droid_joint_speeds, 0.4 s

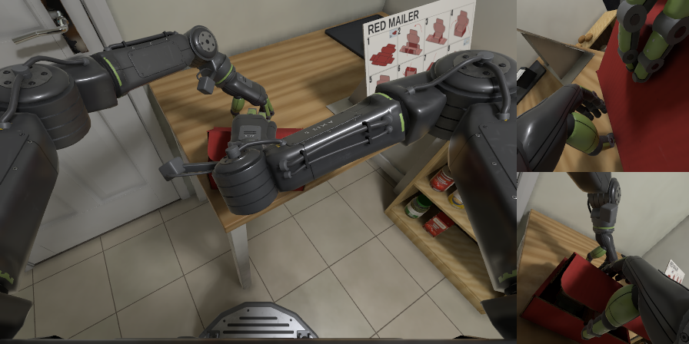R joints 91 11 -101 123 30 -106 112, 437 25 937, 39 -1 -92, 92 -3 39, 96, tips 15 -10 124, 21 103 125, 4 103 125, -13 103 122, -27 99 105. L joints 88 15 -101 52 130 -61 -59, 576 18 871, -7 0 -100, -7 100 0, 36, tips 16 -21 124, 21 -72 125, 4 -73 125, -13 -73 122, -27 -75 110. Torso joints 369. Base. Head 0 54. Camera 97 1 1328, 58 0 -81, 0 -100 0

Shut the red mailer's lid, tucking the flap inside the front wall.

[0.02, 0.04, 0.14, -0.06, 0.21, 0.07, -0.12, 0.02, 0.000, 0.003, 0.000, 0.000, 0.000, 0.000, 0.000, 0.000, 0.000, 0.000, 0.000, 0.000, 0.000, 0.000, 0.000, 0.00, 0.00, 0.00, 0.00, 0.00, 0.00, 0.00, 0.62, -0.002, 0.001, 0.002, 0.000, 0.000, 0.000, 0.000, 0.000, 0.000, 0.000, 0.000, 0.000, 0.000, 0.000, 0.000, 0.000, 0.000, 0.000, 0.000, 0.00, 0.00]
